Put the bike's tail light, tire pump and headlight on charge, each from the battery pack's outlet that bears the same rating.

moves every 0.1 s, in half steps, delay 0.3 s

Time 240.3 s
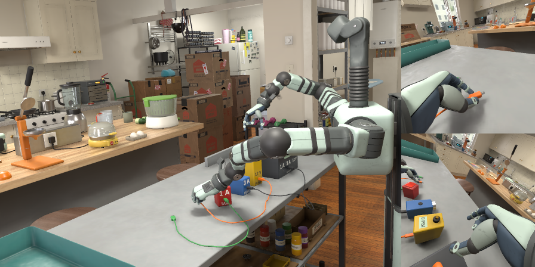C511 R554584683495593463401500513043t512501604i513577606m505537562r491534556e645551713 L492628589476577560593500537001t513471604i513452605m505463553r492464546e551562514

L568474468500530500500t501488497i502512496
L574482483502530499500t501487496i502514495
L576488496502530499500t501485494i502515493
L579494507500530500500t502483493i503517492
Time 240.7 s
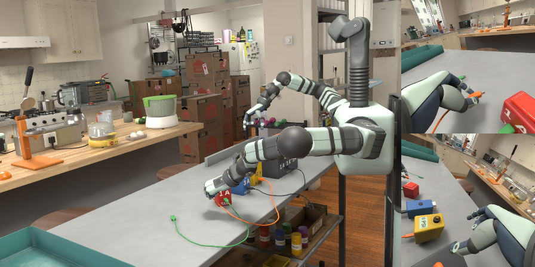C511 R554584683495593463401500513043t512501604i513577606m505537562r491534556e645551713 L504623581488577563598500518001t514471604i514451605m505463553r492464546e560559496

L582498515500530500500t502486495i503514494
L579500524500530500500t501491497i502509497
L574500530500530500500t500493498i500507498e502510496
L567500545500530500500
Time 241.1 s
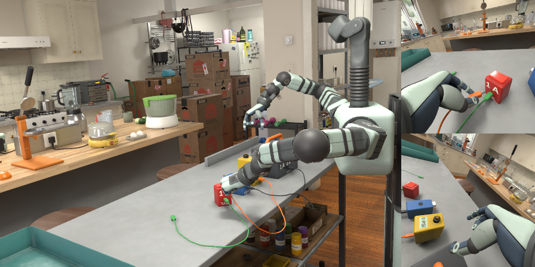C511 R554584683495593463401500513043t512501604i513577606m505537562r491534556e645551713 L524621583504577564600500493001t514470604i515452605m505463553r492464546e567560488

L563500556500530500500t501493498
L558498567500530500500i501508497
L556498571500530500500
L554498572502530499500
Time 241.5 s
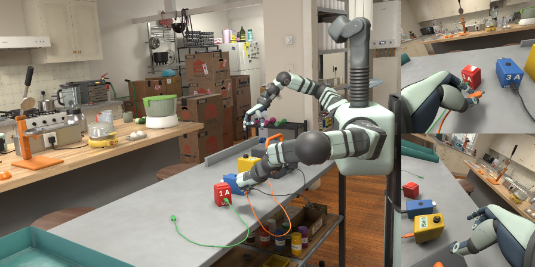C511 R554584683495593463401500513043t512501604i513577606m505537562r491534556e645551713 L537621592517577562596500473001t514471604i513451605m505463553r492464546e565561490

L553498570502530499500
L553498570500530500500e465500565
L553500570500530500500
L549500564500528500500
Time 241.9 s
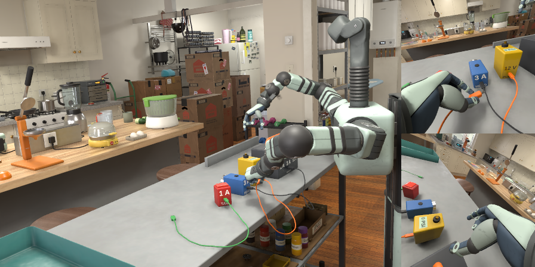C511 R554584683495593463401500513043t512501604i513577606m505537562r491534556e645551713 L550621608531576557588500452001t514471604i513452605m505463553r492464546e556558503

L544498554500524500500
L533498538500518500500
L519498523501510502500
L510498507503504500500
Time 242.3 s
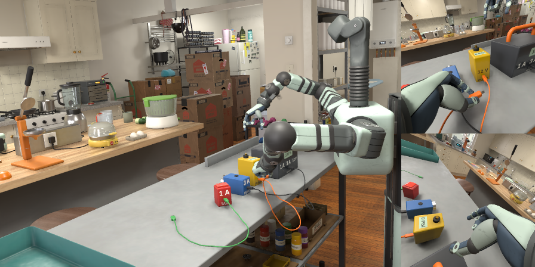C511 R554584683495593463401500513043t512501604i513577606m505537562r491534556e645551713 L561621622542577548576500435001t514471604i513452605m505463553r492464546e551558517

L504498499502502499500
hold
hold
hold
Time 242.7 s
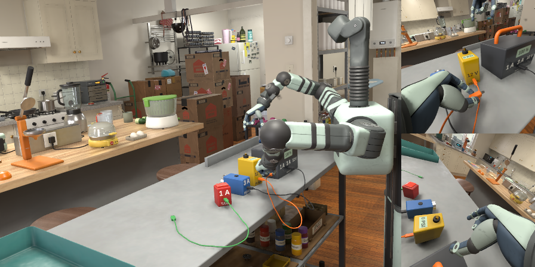C511 R554584683495593463401500513043t512501604i513577606m505537562r491534556e645551713 L563621625545576547572500431001t514471604i513452605m505463553r492464546e550558520

hold
hold
L500500497
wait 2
L500498497
hold
B499498501
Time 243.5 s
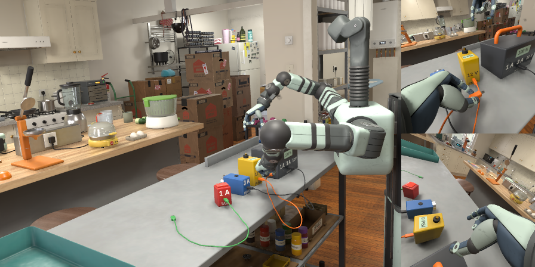C511 R554584683495593463401500513043t512501604i513577606m505537562r491534556e645551713 L563621625545576547572500431001t514471604i513452605m505463553r492464546e550558520

B495493504
B490485508
B485476512
B480468516
B475462520
B472456523
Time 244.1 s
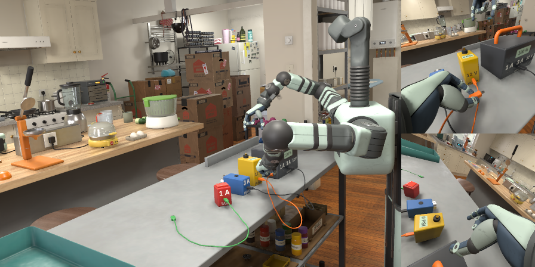C511 R557584685496593463401500511043t512501604i513577606m505537562r491534556e647551718 L567621628544576548574500433001t514471604i513452605m505463553r492464546e556558523

B469451525
B467447527
B466444528
B465443529
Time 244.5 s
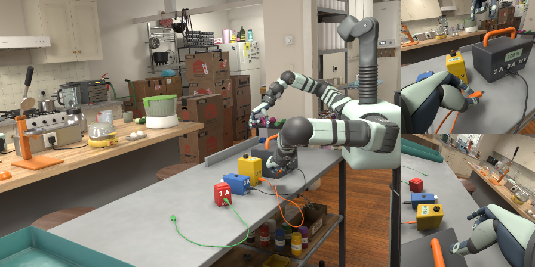C511 R566583695498593463400500504043t512501604i513577606m505537562r491534556e654551733 L580621638540576551578500438001t514471604i513452605m505463553r492464546e576558533

B464443529
B465443529
B466445528
B468449526
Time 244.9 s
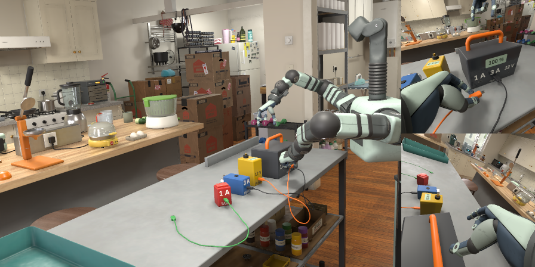C511 R576584708501593463400500496043t512501604i513577606m505537562r491534556e661551754 L594621652536576553583500444001t514471604i513452605m505463553r492464546e601558548

B471453524
B474459522
B478465519
B482472514
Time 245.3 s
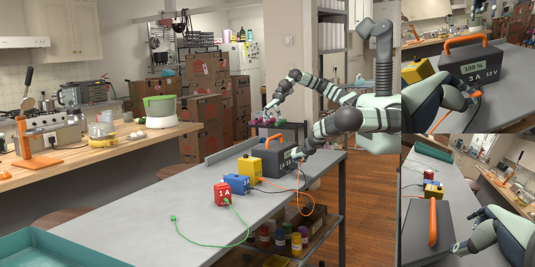C511 R585584722504593463401500488043t512501604i513577606m505537562r491534556e665551774 L608621667532576556587500451001t514471604i513452605m505463553r492464546e623558564

B487479510
B492488506
hold
hold
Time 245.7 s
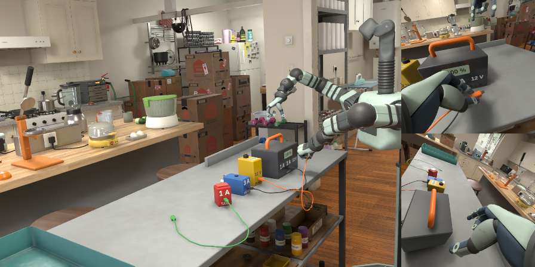C511 R590584731506593463402500482043t512501604i513577606m505537562r491534556e667551786 L616621678529576558590500456001t514471604i513452605m505463553r492464546e635558573

hold
hold
hold
hold
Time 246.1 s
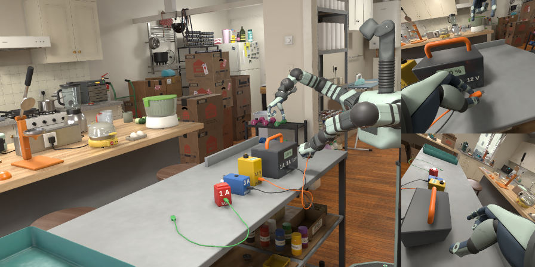C511 R590584730507593464402500482043t512501604i513577606m505537562r491534556e667551786 L616621678528576558590500456001t514471604i513452605m505463553r492464546e636558574

hold
hold
hold
hold
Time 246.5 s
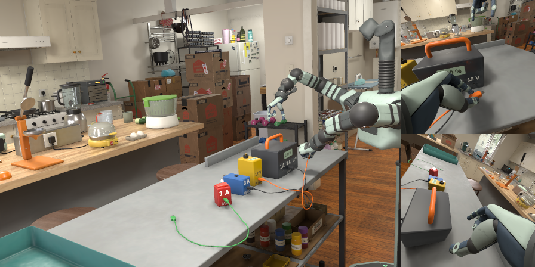C511 R590584731507593463402500482043t512501604i513577606m505537562r491534556e668551787 L616621679528576558590500456001t514471604i513452605m505463553r492464546e635558574

Lt499492498
L502498499
L500498497 B499499500
L499498496 B498499501
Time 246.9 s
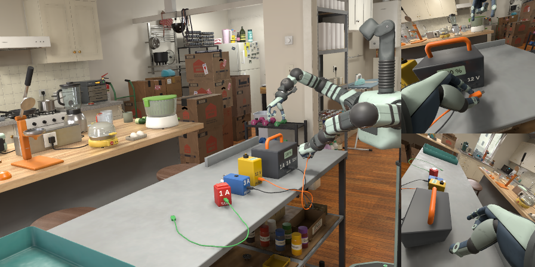C511 R590584731507593463402500482043t512501604i513577606m505537562r491534556e667551787 L616621678528576558590500456001t514471604i513452605m505463553r492464546e635558574

L499498496 B498498501
L498498494 B497497501
L495500494500502500500 B496497502
L495500496 B496497502
